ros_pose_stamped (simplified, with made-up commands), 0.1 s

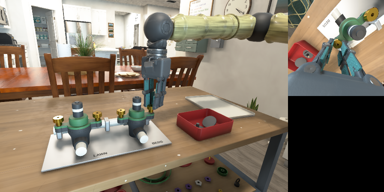R 632 105 918, 0 0 -100, 94 34 0, 23. Camera 221 424 1105, 79 -53 -31, -55 -83 4
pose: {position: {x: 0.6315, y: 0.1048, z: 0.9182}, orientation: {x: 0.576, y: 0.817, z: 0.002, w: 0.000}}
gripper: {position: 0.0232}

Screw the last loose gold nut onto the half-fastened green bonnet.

pose: {position: {x: 0.6246, y: 0.1049, z: 0.9180}, orientation: {x: 0.739, y: 0.673, z: -0.001, w: -0.003}}
gripper: {position: 0.0192}
